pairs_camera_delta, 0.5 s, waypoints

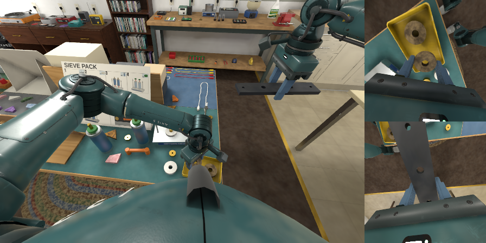R 293 -99 452, 1 66 75, -1 -75 66, 47. L 50 155 555, -1 66 76, -76 49 -43, 53. Base. Head 6 49. Camera 1379, 0 -66 -75

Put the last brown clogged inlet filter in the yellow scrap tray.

R: position x=+0 y=+0 z=-1 grip=-12 | L: position x=+0 y=+15 z=+19 grip=-11 | base forward=+0 left=+0 turn_left=+0.0
